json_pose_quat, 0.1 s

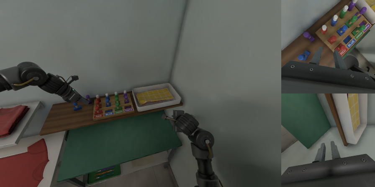R 534 -205 1084, 67 -4 -74, 74 -3 67, 18. L 608 350 1167, 34 -30 -89, -65 -76 0, 38. Base. Head 0 41. Camera 134 0 1645, 75 0 -66, 0 -100 0
{"right": {"position": [0.534, -0.205, 1.084], "rotation": [0.260, 0.676, 0.644, 0.246], "gripper": 0.018}, "left": {"position": [0.608, 0.350, 1.167], "rotation": [0.083, 0.911, -0.339, 0.220], "gripper": 0.038}, "base": [0.000, 0.000, 0.000], "head": [0.001, 0.722]}

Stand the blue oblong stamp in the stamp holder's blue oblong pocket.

{"left": {"position": [0.612, 0.361, 1.167], "rotation": [0.066, 0.931, -0.280, 0.224]}}
